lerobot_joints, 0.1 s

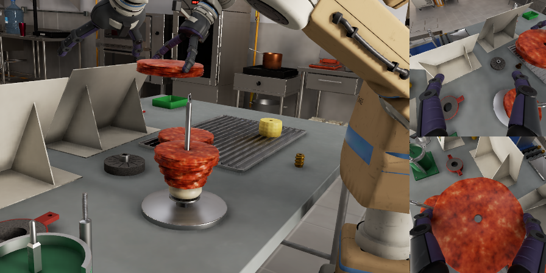R joints 126 6 -105 60 -56 28 -159, 563 -16 1152, 40 47 -79, 76 -65 0, 126, tips 0 -88 138, 0 89 136. L joints 130 41 -109 79 -46 22 -164, 600 229 1197, 62 -49 -61, -62 -78 0, 126, tips 0 75 146, 0 -74 147. Torso joints 467. Base. Camera 159 936 1267, 29 -92 -27, -95 -31 6
{"right_j1.pos": 125.9, "right_j2.pos": 5.9, "right_j3.pos": -104.8, "right_j4.pos": 60.4, "right_j5.pos": -55.9, "right_j6.pos": 27.6, "right_j7.pos": -159.4, "right_grip.pos": 100, "right_thumb_x.pos": 0.0, "right_thumb_y.pos": -87.6, "right_thumb_z.pos": 137.6, "right_index_x.pos": 0.0, "right_index_y.pos": 89.3, "right_index_z.pos": 136.4, "left_j1.pos": 129.9, "left_j2.pos": 40.9, "left_j3.pos": -108.5, "left_j4.pos": 78.7, "left_j5.pos": -46.4, "left_j6.pos": 21.5, "left_j7.pos": -164.0, "left_grip.pos": 100, "left_thumb_x.pos": 0.0, "left_thumb_y.pos": 74.6, "left_thumb_z.pos": 146.0, "left_index_x.pos": 0.0, "left_index_y.pos": -74.0, "left_index_z.pos": 146.6, "t1.pos": 467.3, "forward.pos": 0.0, "left.pos": 0.0, "turn_left.pos": 0.0}

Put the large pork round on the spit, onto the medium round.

{"right_j1.pos": 126.7, "right_j2.pos": 1.7, "right_j3.pos": -102.9, "right_j4.pos": 60.2, "right_j5.pos": -54.5, "right_j6.pos": 29.8, "right_j7.pos": -159.1, "right_grip.pos": 100, "right_thumb_x.pos": 0.0, "right_thumb_y.pos": -56.9, "right_thumb_z.pos": 148.3, "right_index_x.pos": 0.0, "right_index_y.pos": 41.8, "right_index_z.pos": 148.9, "left_j1.pos": 129.9, "left_j2.pos": 40.9, "left_j3.pos": -108.5, "left_j4.pos": 78.8, "left_j5.pos": -46.4, "left_j6.pos": 21.5, "left_j7.pos": -164.0, "left_grip.pos": 100, "left_thumb_x.pos": 0.0, "left_thumb_y.pos": 74.6, "left_thumb_z.pos": 146.0, "left_index_x.pos": 0.0, "left_index_y.pos": -74.0, "left_index_z.pos": 146.6, "t1.pos": 467.4, "forward.pos": 0.2, "left.pos": -0.2, "turn_left.pos": 0.0}
